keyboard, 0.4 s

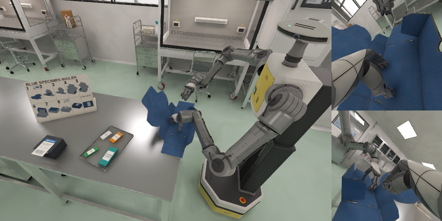R 181 768 1009, -37 72 -58, -39 -69 -61, 0, tips 19 50 133, 21 59 136, 6 51 133, -11 55 131. L 109 876 815, -1 100 1, 34 1 -94, 74, tips 11 -6 134, 25 -94 136, 6 -97 135, -11 -99 132. Base. Camera 894, 2 66 75, 100 -3 0

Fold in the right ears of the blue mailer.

R> a45 f38 w64 k2 e8 j2 thumb 0 1 -1 L> z2 middle 0 -1 -1
